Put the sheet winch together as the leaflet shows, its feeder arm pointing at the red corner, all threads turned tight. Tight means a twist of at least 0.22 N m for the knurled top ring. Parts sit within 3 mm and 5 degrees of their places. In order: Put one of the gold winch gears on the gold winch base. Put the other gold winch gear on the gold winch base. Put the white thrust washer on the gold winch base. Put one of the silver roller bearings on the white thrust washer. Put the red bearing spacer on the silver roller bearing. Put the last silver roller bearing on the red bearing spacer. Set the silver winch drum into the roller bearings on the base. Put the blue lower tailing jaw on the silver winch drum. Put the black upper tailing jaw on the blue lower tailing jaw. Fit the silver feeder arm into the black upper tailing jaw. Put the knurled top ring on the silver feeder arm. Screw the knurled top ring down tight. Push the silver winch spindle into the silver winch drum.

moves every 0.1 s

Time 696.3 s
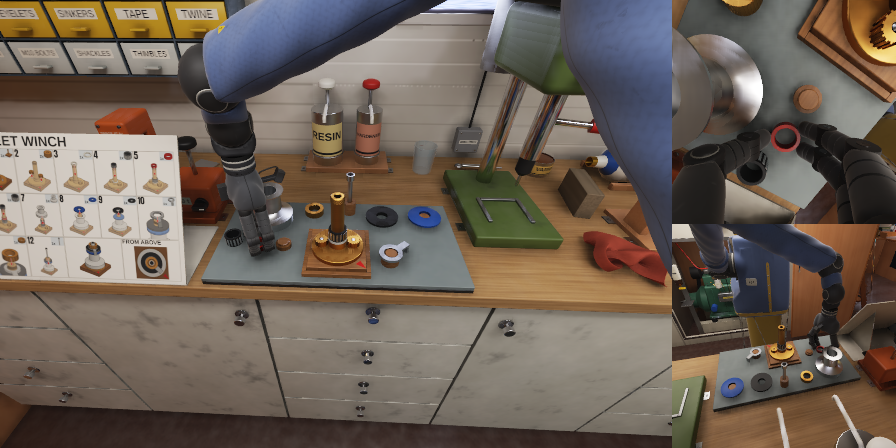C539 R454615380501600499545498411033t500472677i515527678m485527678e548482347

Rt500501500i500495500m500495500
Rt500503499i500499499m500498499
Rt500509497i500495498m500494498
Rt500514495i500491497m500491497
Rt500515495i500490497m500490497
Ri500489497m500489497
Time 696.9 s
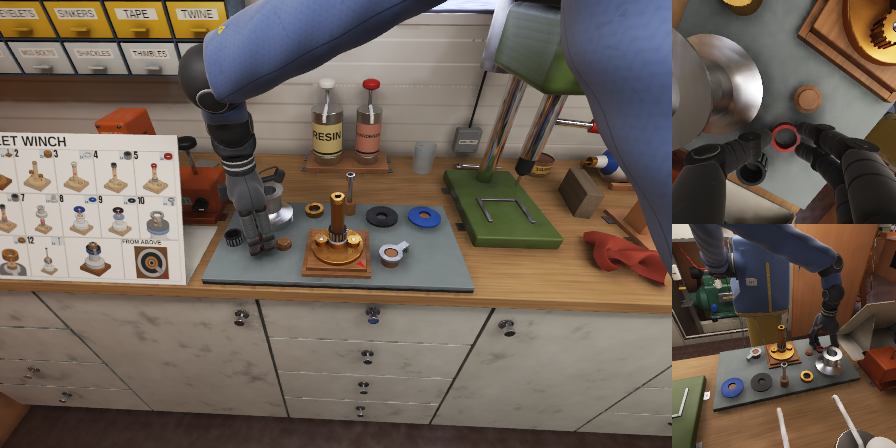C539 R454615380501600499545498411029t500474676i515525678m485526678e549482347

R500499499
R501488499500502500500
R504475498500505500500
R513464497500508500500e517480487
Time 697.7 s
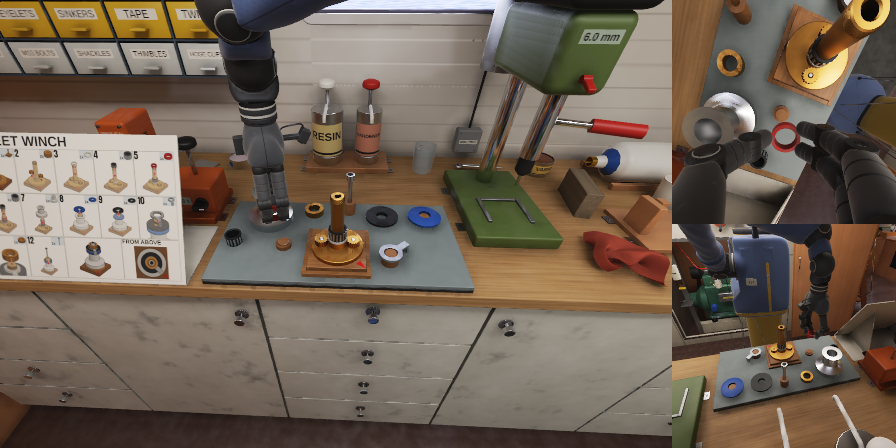C539 R467591378500600499527499404029t500474676i515525678m485525678e565469338

R539465495499512499500
R540468494499512500500
R543471494499511499500e538485479
R543477493499510499500e536487479
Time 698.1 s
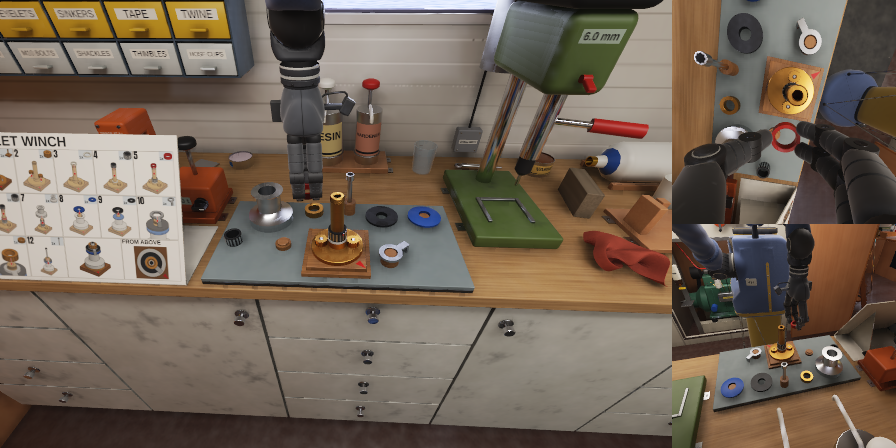C539 R488574376500600498508498400029t500474676i515525678m485525678e583462329

R540483494500510499500e534493483
R531497496500508499500e526500491
R519507497499506499500
R507509499
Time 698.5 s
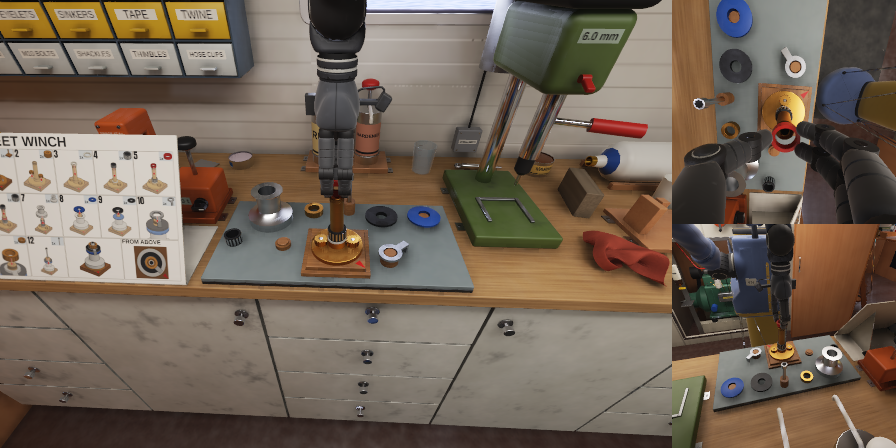C539 R500573374500600498496498400029t500474676i515525678m485525678e595462325

hold
R499502499
hold
hold
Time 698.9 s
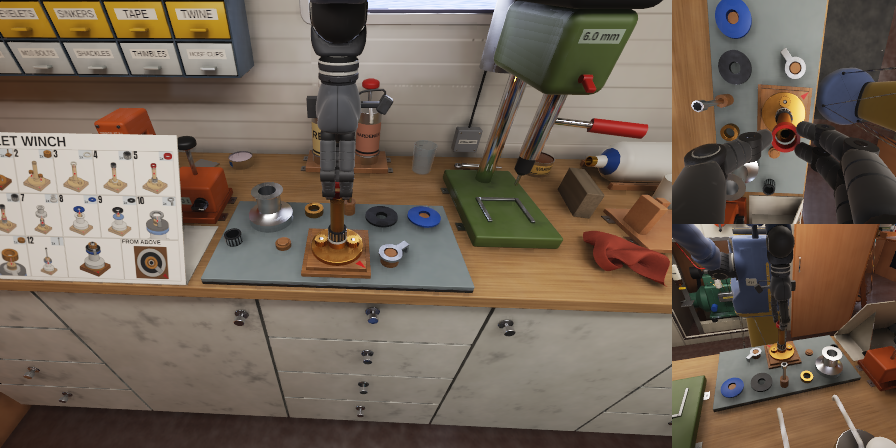C539 R500574374500600498496498400029t500474676i515525678m485525678e596462325

hold
hold
hold
R498500499
hold
R498501499
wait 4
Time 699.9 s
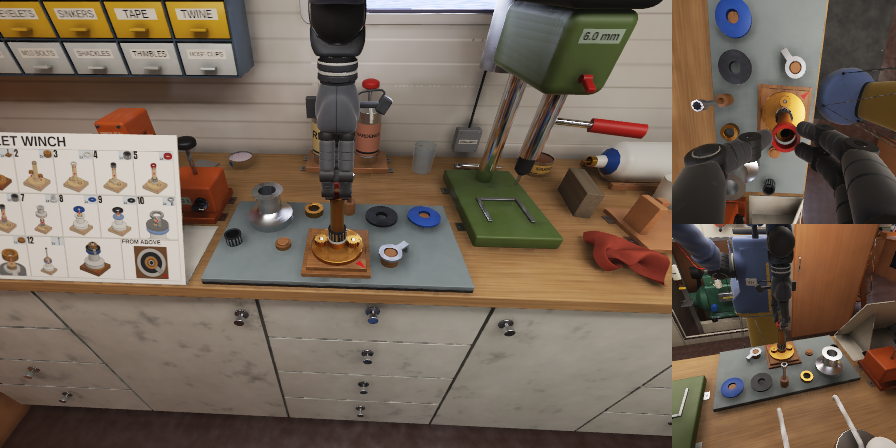C539 R500574374500600498496498400029t500474676i515525678m485525678e595462325

R499502499
R499503499
R499505499
R499506499
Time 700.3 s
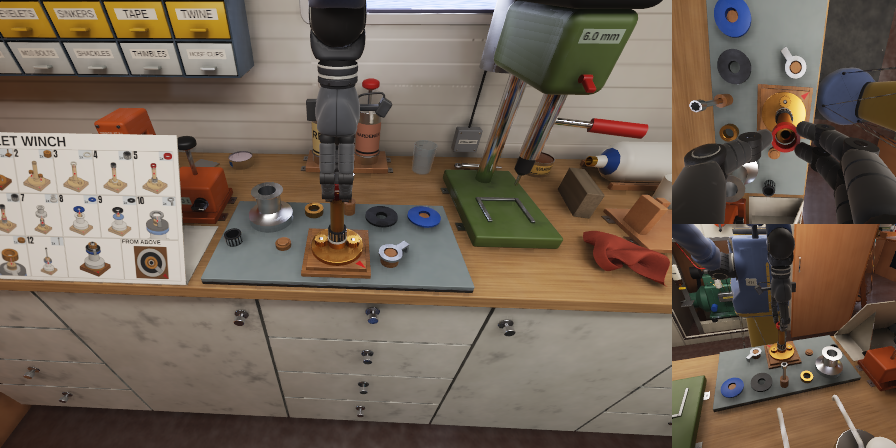C539 R500576375500600498496498400029t500474676i515525678m485525678e596463326

R499506499
R499504498
hold
R498501499
hold
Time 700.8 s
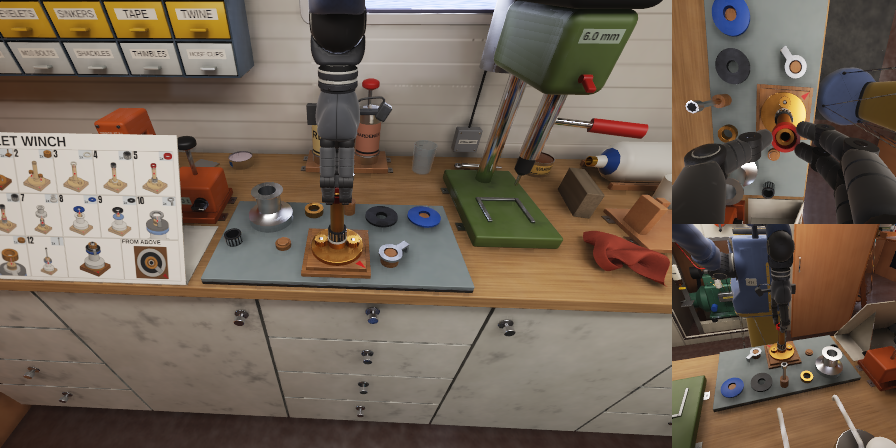C539 R500577374500600498496498400029t500474676i515525678m485525678e596464327

hold
R499512499
R499524499
R499532500e501515513
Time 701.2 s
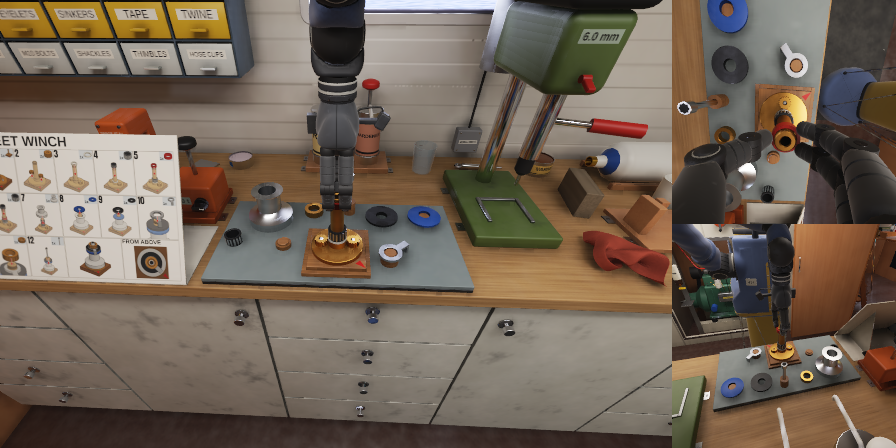C539 R500581374500600498497498400029t500474676i515525678m485525678e596466329

R499534500e500515513
R499529499
R499523498
R499513498
